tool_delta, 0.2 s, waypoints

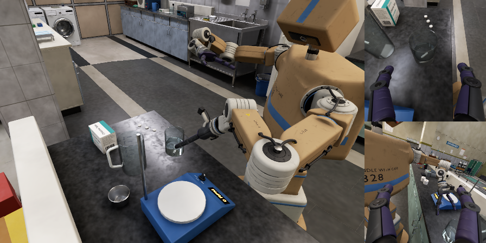R 160 320 932, 36 7 -93, -90 -23 -37, 126, tips 0 -74 146, 0 74 147. L 41 534 701, -53 68 51, 69 0 73, 126, tips 0 75 146, 0 -74 147. Camera 659, 1 55 84, 100 -1 0

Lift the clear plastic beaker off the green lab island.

R499500500 L500500504500500500500t500499500i500501500
